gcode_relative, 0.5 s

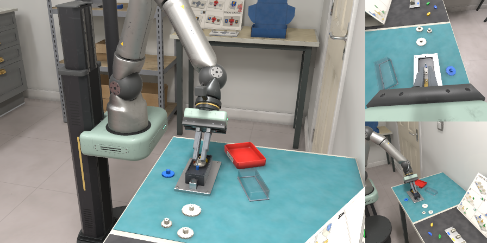R 380 -355 863, -1 -68 -73, -100 1 0, 8. Camera 551 -1194 1340, -23 89 -41, 97 25 0

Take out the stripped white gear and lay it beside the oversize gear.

G91 G1 X0.5 Y-0.4 Z23.6 A0.0 B0.0 C0.0 S0.2
